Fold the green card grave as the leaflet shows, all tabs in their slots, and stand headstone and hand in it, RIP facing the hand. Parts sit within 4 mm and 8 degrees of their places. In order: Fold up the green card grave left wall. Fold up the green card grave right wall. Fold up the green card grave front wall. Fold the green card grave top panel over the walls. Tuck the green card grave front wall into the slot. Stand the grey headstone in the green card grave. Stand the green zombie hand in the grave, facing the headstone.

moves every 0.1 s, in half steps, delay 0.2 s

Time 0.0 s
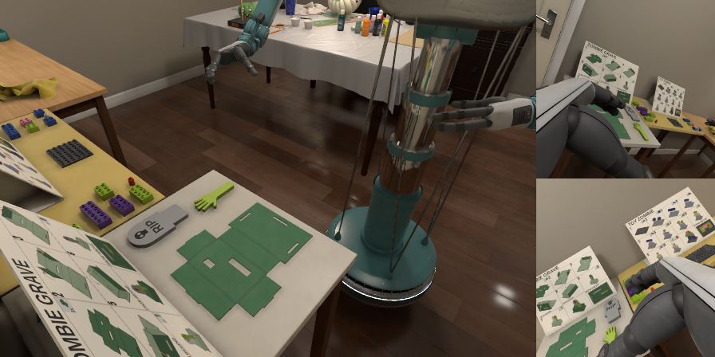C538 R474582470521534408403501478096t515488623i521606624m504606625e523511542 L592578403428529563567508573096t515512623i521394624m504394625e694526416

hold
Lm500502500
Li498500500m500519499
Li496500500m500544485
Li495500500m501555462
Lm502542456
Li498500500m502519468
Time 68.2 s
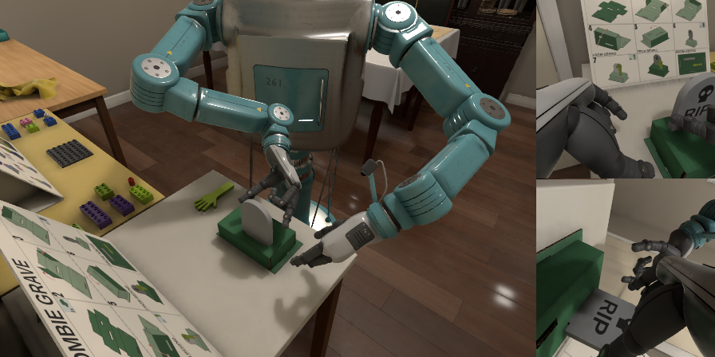C538 R497616372443544430577500437071t515488623i515604624m506544574e439566414 L517622350448574542563500577044t515494624i515413625m506456574e607583401

hold
R495500506505500494500t500502501i500496501
R487500514514500488500t500508501i500491501
R476500519522502482500t500512501i500487501
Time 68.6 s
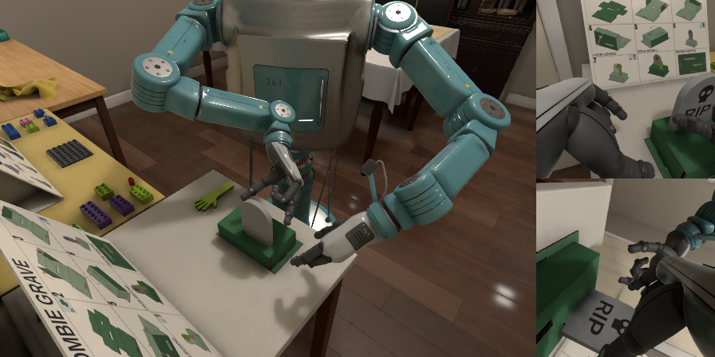C538 R497616372444545431577499437070t515488623i515603625m506544574e438565414 L518622350448574542563500577044t515494624i515413625m506456574e607583401

R474500523526500477500t500513501i500493499
R473500524529500475500
R471500525531500474500t500505499i500495499
R471500525529500475500t500503498i500489500e436484530
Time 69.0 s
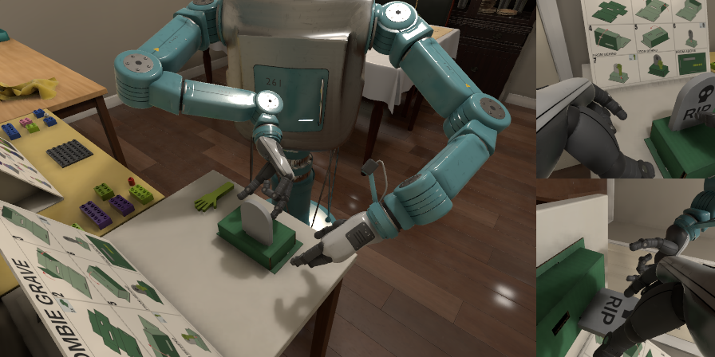C538 R493617377452565441577499436049t515503626i515590626m506544574e427564418 L518622350448574542563500577044t515494624i515413625m506456574e607583401

R470500523529500475500t500508499i500488500
R470502523529500475500t500510500i500489500
R469502522531500474500t500511500i500495500
R469506522532500476500t500502500i500497500
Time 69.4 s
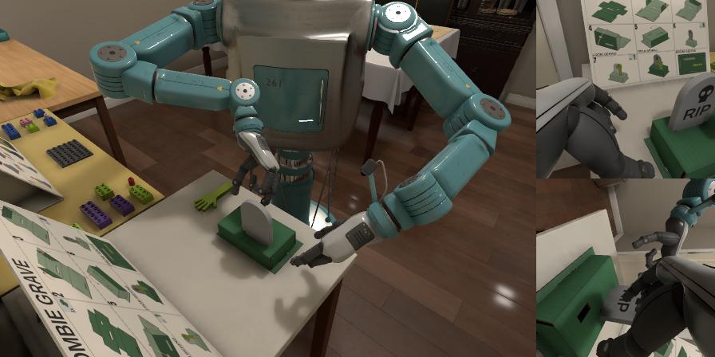C538 R487618383465583457577499436036t515510624i515578625m506544574e413561425 L518622350448574542563500577044t515494624i515413625m506456574e607583401

R468506520530500477500t501510499i501488498m500500498
R468508520529502475500t500501500i500499500m500500501
R465508519529502475500t500504500m500500501
R465510519531500474500m500500501
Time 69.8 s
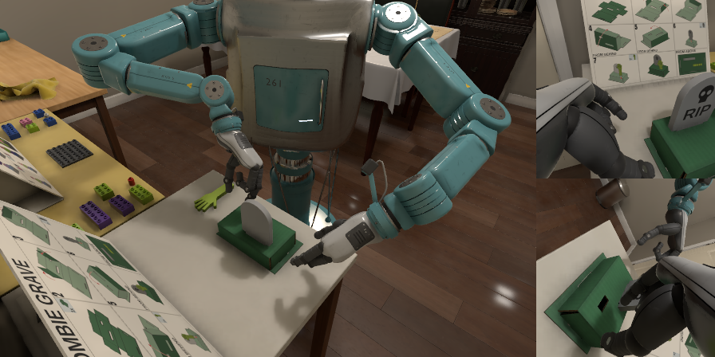C538 R481619388481595476576499436023t515518624i516569625m506543573e402560435 L518622350448574542563500577044t515494624i515413625m506456574e607583401

R466510518531500474500
R465512517530500477500e471486539
R465512517530500477500e477484533
R465512517529500475500e479496534
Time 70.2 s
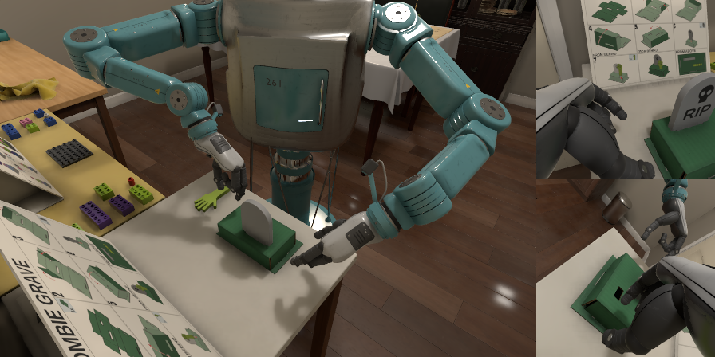C538 R474622393499600498576500435025t515519624i515574626m506544574e395558444 L518622350448574542563500577044t515494624i515413625m506456574e607583401

R464514518531500474500
R464516518531500474500
R465516517531500474500
R465516517529500475500
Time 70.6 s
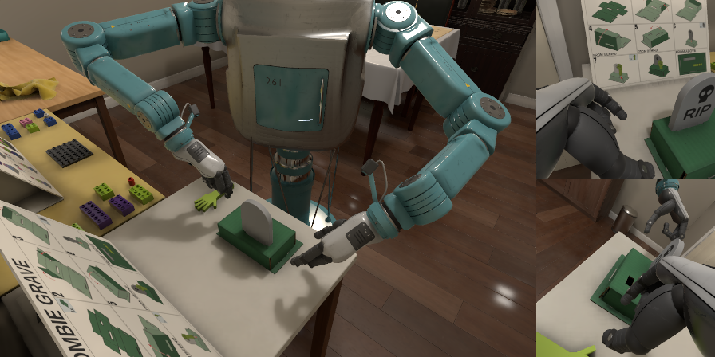C538 R467624397517597519576500435025t515519624i515574626m506544574e391559451 L518622350448574542563500577044t515494624i515413625m506456574e607583401

R466516518529500475500
R466516518530500477500
R468516517528500478500
R475512513524500481500
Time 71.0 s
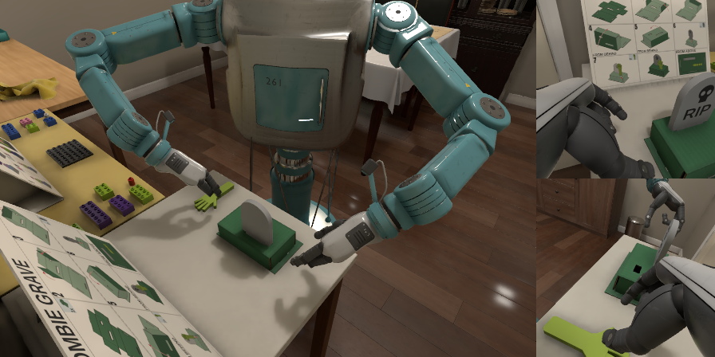C538 R461627402533586538576500435025t515519624i515574626m506544574e390565455 L517622350448574542563500577044t515494624i515413625m506456574e607583401

R482510510517500486500
hold
R497502502503500498500
hold
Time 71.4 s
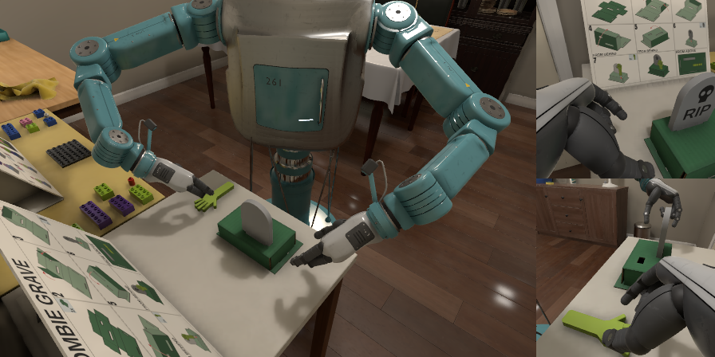C538 R457629404542577549576500435025t515519624i515574626m506544574e390568456 L517622350448574542563500577044t515494624i515413625m506456574e607583401

hold
hold
R508516509
R517532517
R523542523498498501500
